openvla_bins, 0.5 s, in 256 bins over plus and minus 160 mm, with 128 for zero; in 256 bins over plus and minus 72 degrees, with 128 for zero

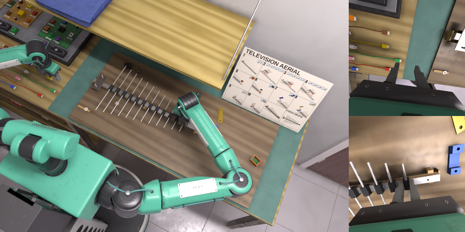R 47 27 1385, -4 40 91, 89 43 -14, 15. L -577 -188 1385, -3 39 92, 89 42 -15, 40. Base. Camera 1343, 4 -40 -92

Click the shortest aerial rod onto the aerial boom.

128 126 122 128 128 128 0 128 128 129 128 128 128 93 128 128 128
